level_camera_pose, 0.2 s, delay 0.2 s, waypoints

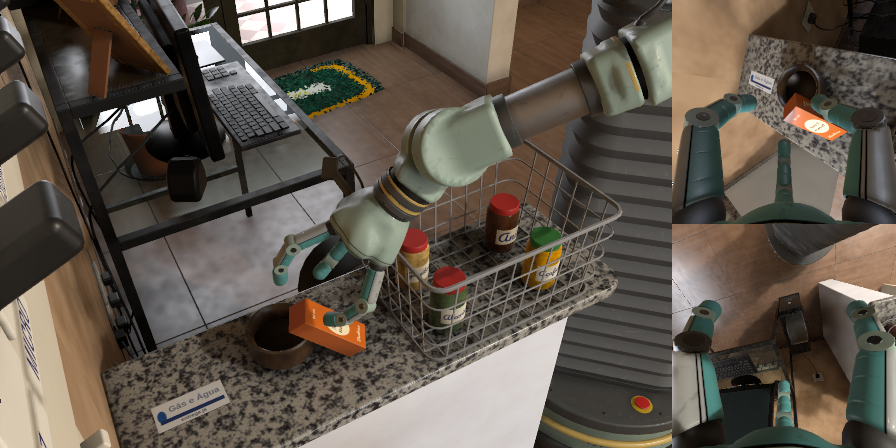R 255 406 1157, 0 100 0, -31 0 -95, 142, tips 0 -82 147, 71 41 147, -71 41 147. L -58 550 542, -64 76 -8, 22 28 93, 70, tips 0 43 147, 37 -21 146, -37 -21 146. Camera 683, -4 64 77, 100 5 0
R564601539500600500469500405142t500500500i500500500m500500500 L486638386436576492522528593070t500500500i500500500m500500500

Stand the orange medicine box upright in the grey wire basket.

R564602539 L482647385435575492522529593070
